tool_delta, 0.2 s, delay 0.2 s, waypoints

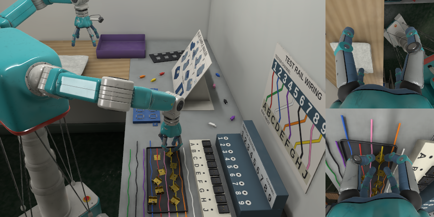R 43 823 895, 0 100 -1, 81 0 -58, 32, tips 0 -23 123, 23 0 123, 0 23 123, -23 0 123. L -381 594 1424, 0 100 0, 73 0 -69, 126, tips 0 73 123, 73 0 123, 0 -73 123, -73 0 123. Base. Camera 870, 1 58 82, 100 -2 0

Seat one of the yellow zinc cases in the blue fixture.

R496502516500500500501t500500500i500500500m500500500r500500500 L500500500 B500500500
